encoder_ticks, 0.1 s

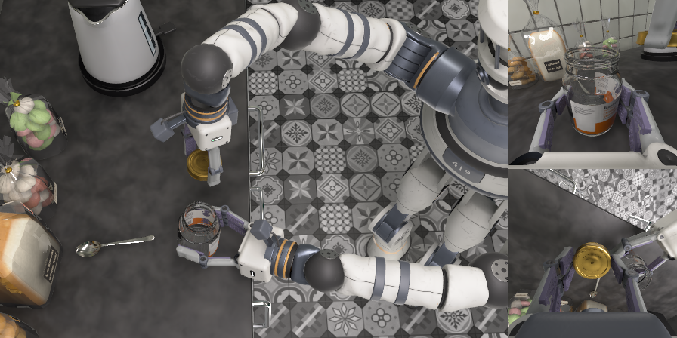R joints 148 30 74 45 -71 -111 -144, 500 -302 127, 13 -1 -99, 36 93 4, 59. L joints 112 -4 89 51 -35 -14 120, 586 -245 57, 40 -91 -13, -91 -38 -15, 69. Torso joints 403. Camera 779 98 1024, -32 -33 -89, -69 72 -2
3733,2386,2895,2564,1241,786,413,59,3326,1997,3060,2626,1651,1885,3413,69,403

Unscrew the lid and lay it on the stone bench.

3743,2466,2828,2671,1293,782,541,51,3366,2009,2992,2650,1690,1875,3525,61,403
